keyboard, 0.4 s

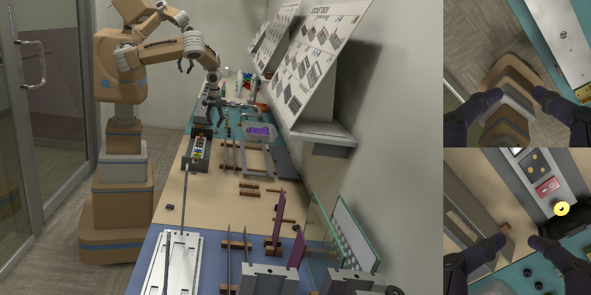R 27 507 1435, 12 99 1, -76 9 64, 24, tips 0 -21 146, 0 20 147. L -186 345 1885, 0 100 0, 85 0 -52, 32, tips 0 24 146, 0 -24 147. Base. Camera 627, 5 40 91, 99 -12 0

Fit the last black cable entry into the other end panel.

R> w1 x1 L> w1 B -8 -92 0.1
